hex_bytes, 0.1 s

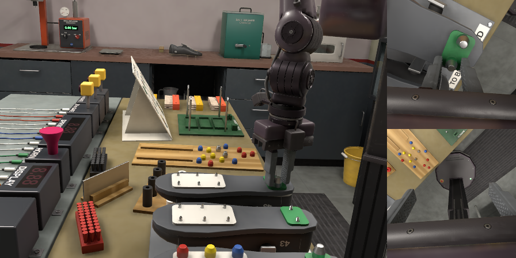R 226 -102 1372, 0 100 0, 58 0 81, 110. L 187 331 702, 0 100 0, 93 1 38, 27. Base. Camera 487, 2 32 95, 100 -5 0

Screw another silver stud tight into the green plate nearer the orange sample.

7FD7FC7FF8008008000008017FD7C8800800800C0A800800800
